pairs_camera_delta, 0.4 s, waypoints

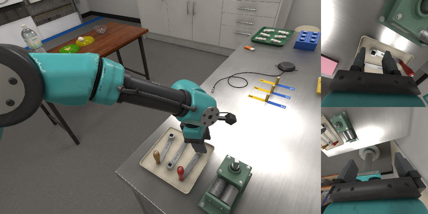R 254 97 203, 12 73 67, 71 41 -57, 94. L 137 116 612, 35 76 55, -39 65 -65, 44. Camera 584, -12 -73 -67

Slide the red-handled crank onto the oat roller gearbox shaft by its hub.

R: position x=+0 y=+0 z=+0 | L: position x=+5 y=+32 z=+30 rotation rx=+0.3 ry=+0.2 rz=-0.7
